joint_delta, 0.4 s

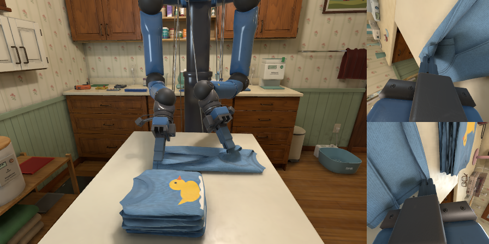R joints -20 -3 97 -18 -51 -65, 554 -98 875, 72 1 -70, 70 2 72, 3. L joints -32 -3 101 -41 -78 -24, 503 123 900, 61 39 -70, -59 -37 -72, 4. Torso joints 748. Base. Camera 1073 35 1180, -94 -10 -33, -10 99 -1

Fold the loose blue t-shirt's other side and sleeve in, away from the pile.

R498496495496509506497 L488486490492511526502 B500500500
